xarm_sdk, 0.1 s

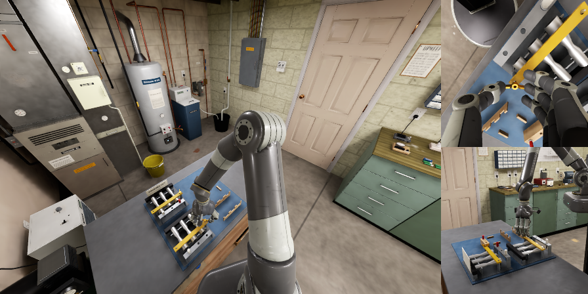R 437 113 111, -1 1 -100, 39 92 1, 37, tips 0 -30 176, 30 26 178, 0 30 178, -30 27 178. Base. Camera 24 135 923, 77 -20 -61, -26 -97 0
arm.set_servo_cartesian([436.8, 113.0, 110.7, 179.5, -1.0, 157.0])
arm.set_gripper_position(204)
arm.move_thumb(0.0, -30.0, 176.2)
arm.move_index(30.3, 25.9, 177.6)
arm.move_middle(0.0, 29.9, 178.3)
arm.move_ring(-30.3, 27.1, 177.6)
base.move(0.0, 0.0, 0.0)

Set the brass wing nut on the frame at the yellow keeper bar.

arm.set_servo_cartesian([436.9, 113.0, 106.5, 179.5, -0.9, 156.9])
arm.set_gripper_position(121)
arm.move_thumb(0.0, -28.4, 175.8)
arm.move_index(30.3, 26.1, 177.5)
arm.move_middle(0.0, 26.8, 177.5)
arm.move_ring(-30.3, 27.3, 177.5)
base.move(-0.1, 0.0, 0.0)
